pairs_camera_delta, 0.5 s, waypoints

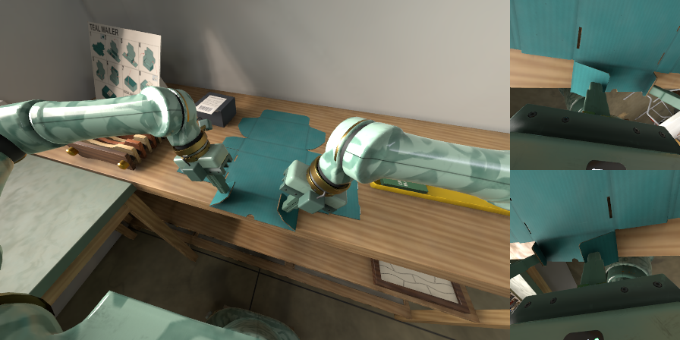R 78 83 395, -33 53 78, 90 43 9, 0. L -80 44 426, 33 68 65, 90 -1 -44, 0. Base. Head 14 50. Camera 407, 0 -64 -77

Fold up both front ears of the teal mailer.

R: position x=-17 y=+14 z=+25 rotation rx=+0.2 ry=-0.2 rz=+0.1 grip=+1 | L: position x=+17 y=+22 z=+18 rotation rx=+0.1 ry=+0.2 rz=-0.2 | base forward=+0 left=+0 turn_left=+0.0
